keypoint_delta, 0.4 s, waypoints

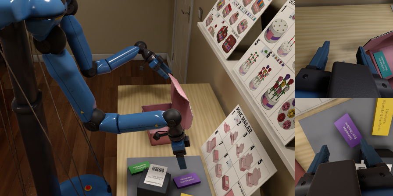R 165 924 962, 26 97 -2, -9 1 -100, 75. L 130 848 1595, 72 67 -19, -25 -1 -97, 65. Base. Camera 1049, 1 54 84, 100 -1 0

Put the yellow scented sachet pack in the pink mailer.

R533503375516500483479499490 L500500500501500501500499501 B500500500
